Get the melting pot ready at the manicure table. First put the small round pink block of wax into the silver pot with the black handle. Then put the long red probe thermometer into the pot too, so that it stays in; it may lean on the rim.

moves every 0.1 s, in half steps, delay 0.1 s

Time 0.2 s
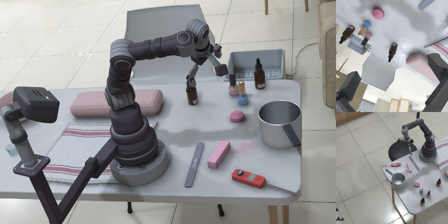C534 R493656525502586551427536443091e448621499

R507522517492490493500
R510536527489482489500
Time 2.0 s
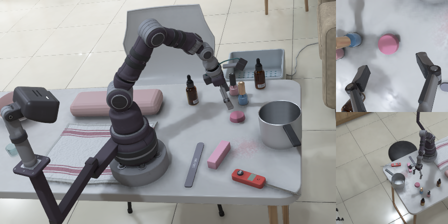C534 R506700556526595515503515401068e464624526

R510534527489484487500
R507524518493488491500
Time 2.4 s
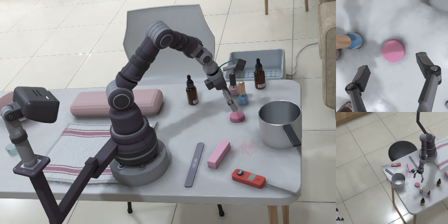C534 R508706560532594512513508401068e468628531

hold
hold
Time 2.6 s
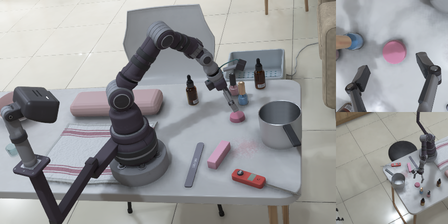C534 R508706560532594512514508401068e468629531

hold
R500508500
R502518500
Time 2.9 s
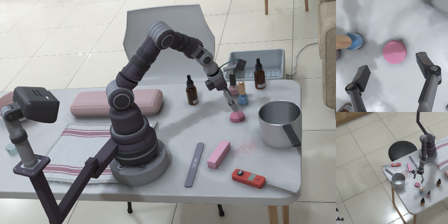C534 R508706560532594512514508401068e468629532

R504534502
R508548503
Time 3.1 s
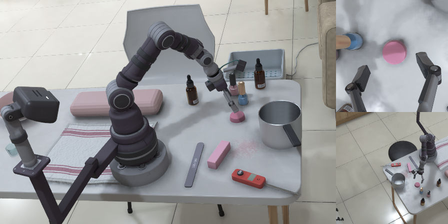C534 R508708560532594512514508401068e469629532

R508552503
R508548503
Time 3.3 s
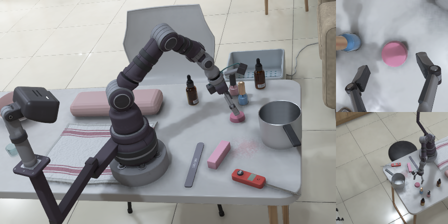C534 R509711561532594512514508401068e471632533

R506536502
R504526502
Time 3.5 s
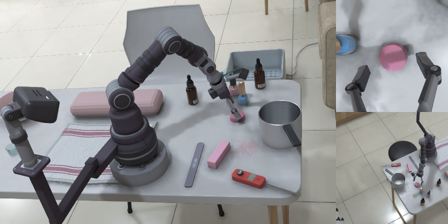C534 R509716561532594512514508401068e473636534

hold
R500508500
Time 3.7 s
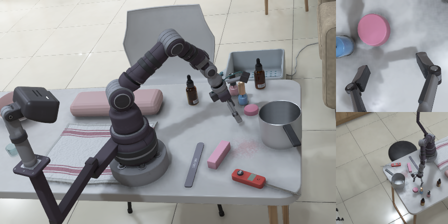C534 R510718561532594512514508401068e474637534

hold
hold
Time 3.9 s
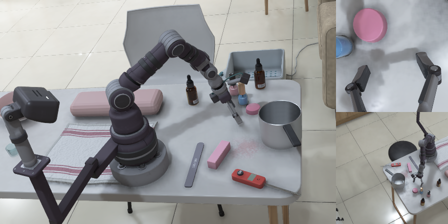C534 R510719561532594512514508401068e474637534

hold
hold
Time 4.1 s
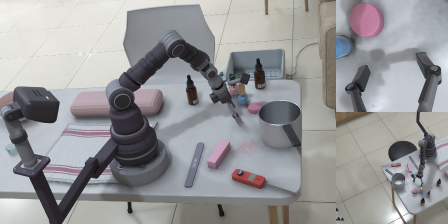C534 R510719561532594512514508401068e474637534

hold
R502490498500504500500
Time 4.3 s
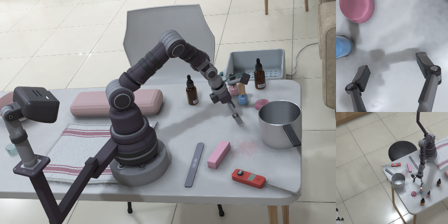C534 R510719561532594512514508401068e474637534

R504476496500506498500
R514454497500514496500
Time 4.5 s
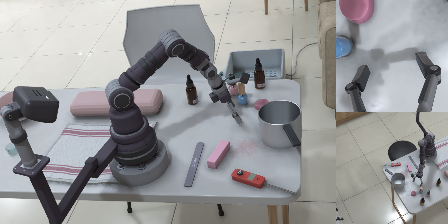C534 R510718561532594512513508401068e474637534

R526436498500520496500
R549424511502526496500
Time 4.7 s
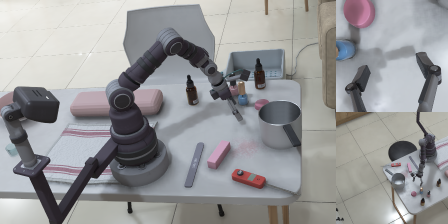C534 R511714561534593510509508401068e473635534

R568428525502530496500
R576466539500532496500
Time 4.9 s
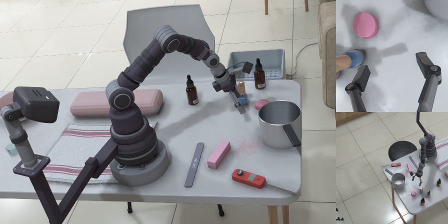C534 R515708561536593508502508400068e471633534

R569508547500532496500
R549544543500530496500
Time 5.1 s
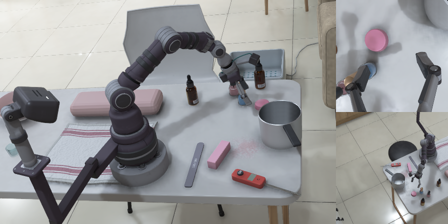C534 R523705566537593504491508401068e473639540

R530560536500524498500
R516560523500516498500
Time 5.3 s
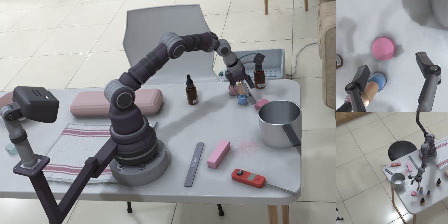C534 R526709568538593502484508402068e474643542

R511554511
R508542505
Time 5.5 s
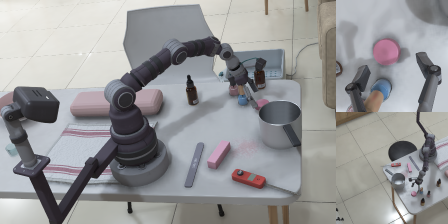C534 R527714570538592500480508402068e474650546

R506530502
R502518500
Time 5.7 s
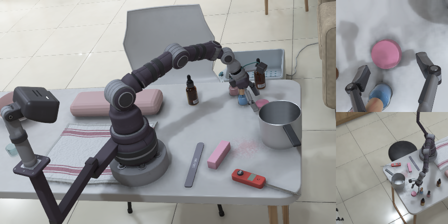C534 R528717570538592500479508403068e474653547

hold
R500504500
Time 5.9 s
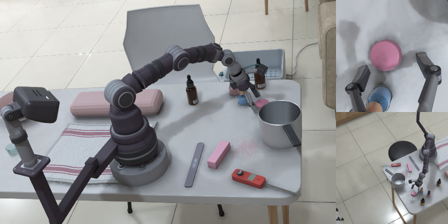C534 R528719570538592500479508403068e474655548

hold
hold
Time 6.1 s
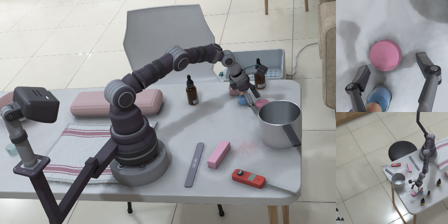C534 R528719570538592500479508403068e474655548

hold
R500490500498498500500
R500480500498494500500
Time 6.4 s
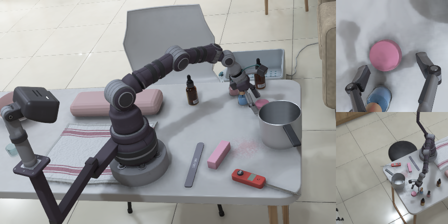C534 R528719570538592500479508402068e474656548

R502460502500486500500
R504448504500480500500
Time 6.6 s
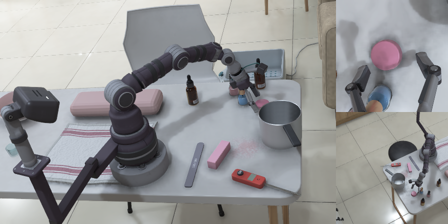C534 R528717570539592500481508402068e474655548

R510468505500476498500
R514500505500478498500
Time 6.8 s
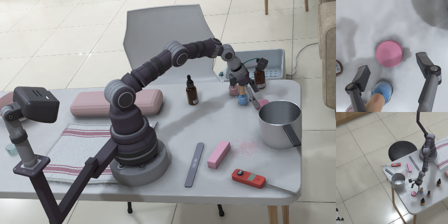C534 R528712571539592503487508401068e474651547

R514528505500484500500
R512538503
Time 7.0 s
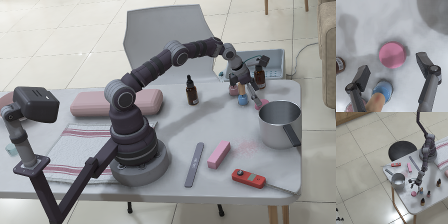C534 R529713571539592505494508401068e474651546

R508534503500496500500
R506526502
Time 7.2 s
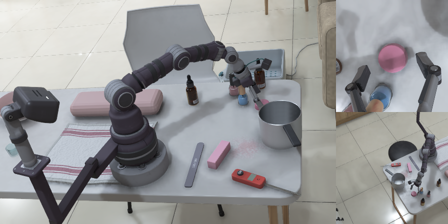C534 R530716571538592506496508400068e475654546

hold
R502508500
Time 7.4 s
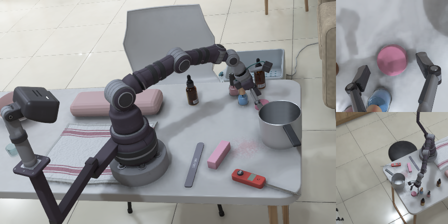C534 R531718572538592506496508400068e475657547

hold
hold
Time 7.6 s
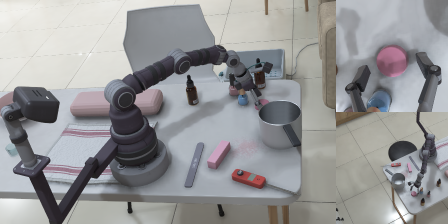C534 R531719571539592506496508400068e475658547

hold
R500500500500500500464
hold
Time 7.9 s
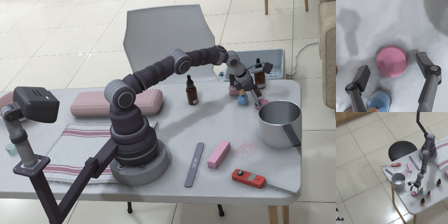C534 R531719571539592506496508400068e475658547

hold
hold
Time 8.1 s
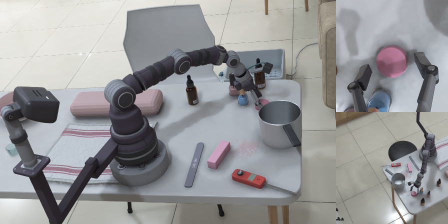C534 R531719571539592506496508400056e475658547

hold
hold
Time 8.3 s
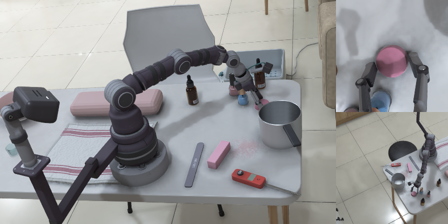C534 R531719572539592506496508400044e475658547

hold
hold
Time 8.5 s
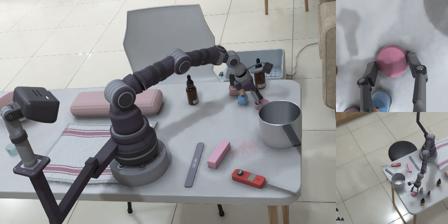C534 R531719571539592506496508400044e475658547

hold
hold
R500488498
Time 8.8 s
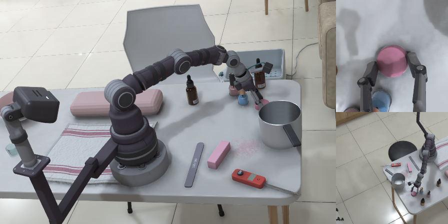C534 R531719571539592506496508400043e475658547

R501470492
R503440482500508500500
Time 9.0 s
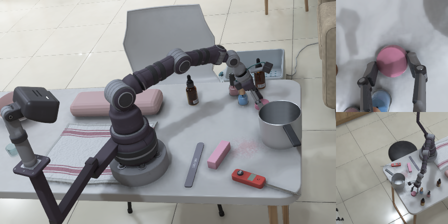C534 R531718571539592506496508400043e475657547

R506414468500514500500
R509394453500522500500
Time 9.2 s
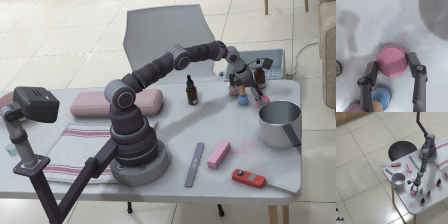C534 R531713570539592505494508400043e475654546

R510386435500528500500
R514394413500532500500
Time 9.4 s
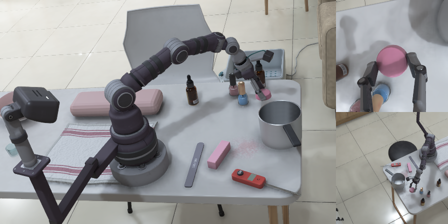C534 R532701564539592502486508401043e474645542

R515412395500532500500
R518440381498532500500
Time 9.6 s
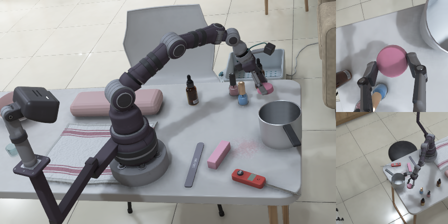C534 R533695559539592500479509403043e474642541

R518466377498530500500
R518488387498526500500
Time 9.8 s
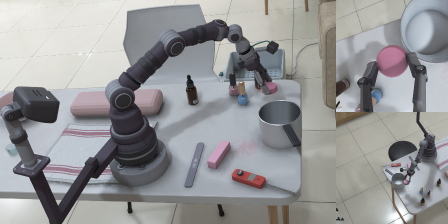C534 R535690546539592495469508405043e474637534

R514502405500522500500
R511506431500516500500
